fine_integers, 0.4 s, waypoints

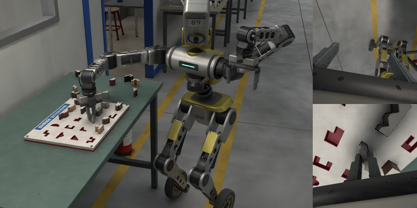R 560 -268 47, 0 1 -100, -91 41 0, 14. L 302 385 294, 0 0 -100, 0 -100 0, 110. Base. Camera 1714 1011 907, -72 -55 -42, -60 80 -1
55990,-26802,4699,-17024,26364,76,1414,30234,38480,29413,-31412,-15,-17,11000,0,0,0

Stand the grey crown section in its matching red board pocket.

55990,-26802,4099,-17068,26377,72,0,30168,38482,29422,-31412,-15,-16,11000,-26,0,1
